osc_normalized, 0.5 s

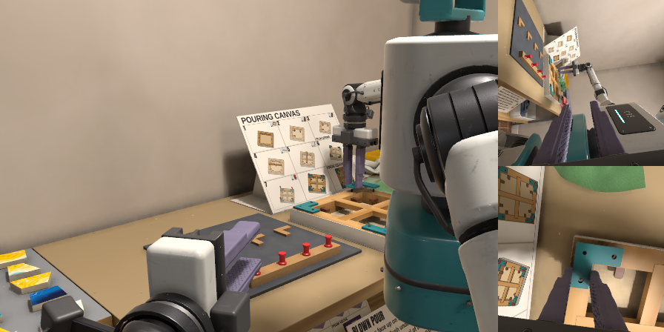R 276 -761 65, 0 0 -100, -86 50 0, 27. L 270 227 250, 0 -100 0, 1 0 100, 30. Base. Camera 104 704 458, 31 -92 -23, -95 -32 -2

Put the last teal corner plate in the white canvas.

[0.008, 0.008, -0.002, 0.000, 0.000, 0.000, 1.00, 0.000, 0.000, 0.000, 0.000, 0.000, 0.000, 0.53, 0.000, 0.000, 0.000]
